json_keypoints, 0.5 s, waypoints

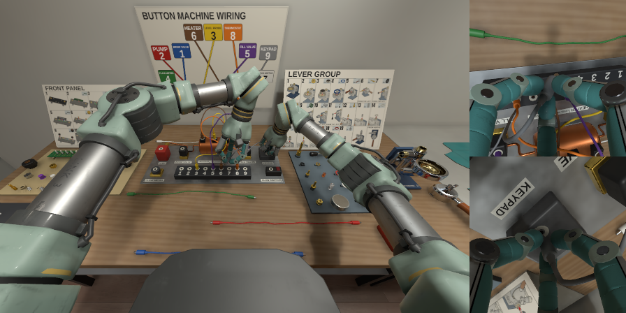R 690 -155 55, 31 11 -94, 89 32 33, 10, tips 0 -14 147, 10 6 148, -11 7 147. L 515 20 164, -15 26 -96, -48 83 29, 9, tips 0 13 144, 10 -7 145, -10 -7 145. Base. Head 0 42. Camera 111 -1 549, 73 0 -68, 0 -100 0
{"right": {"points": [652.9, -168.5, 168.0, 677.0, -159.6, 49.8, 703.5, -150.0, 59.7], "thumb": [0.0, -14.0, 146.8], "index": [10.4, 5.7, 147.8], "middle": [-11.0, 6.9, 147.3]}, "left": {"points": [533.0, -11.1, 278.7, 508.3, 31.5, 168.3, 522.1, 7.5, 159.8], "thumb": [0.0, 13.1, 143.9], "index": [9.6, -7.1, 144.8], "middle": [-10.2, -7.1, 144.6]}, "base": [0.0, 0.0, 0.000], "head": [-0.001, 0.741]}

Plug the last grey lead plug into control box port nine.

{"right": {"points": [652.3, -168.6, 153.6, 680.8, -158.2, 37.1, 698.7, -151.8, 43.8], "thumb": [0.0, -12.8, 146.3], "index": [7.9, 4.3, 145.5], "middle": [-7.7, 4.4, 145.4]}, "left": {"points": [532.7, -11.2, 278.9, 510.2, 27.7, 167.2, 519.7, 11.2, 161.3], "thumb": [0.0, 9.6, 142.4], "index": [-6.2, -3.0, 136.0], "middle": [5.8, -3.0, 136.5]}, "base": [0.0, -0.1, 0.000]}
